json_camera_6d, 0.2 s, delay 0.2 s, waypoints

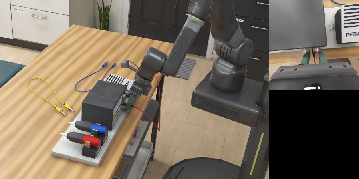R -20 54 1651, -39 73 56, 28 -48 83, 28. Base. Camera 962, 8 -85 -52
{"arm": {"position": [-0.020, 0.054, 1.651], "rotation": [-0.877, -0.481, 0.017, 0.281, -0.483, 0.829], "gripper": 0.028}, "base": [0.000, 0.000, 0.000]}

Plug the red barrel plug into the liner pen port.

{"arm": {"position": [0.026, 0.006, 1.651], "rotation": [-0.844, -0.530, 0.083, 0.367, -0.459, 0.809], "gripper": 0.032}, "base": [0.000, 0.000, 0.000]}
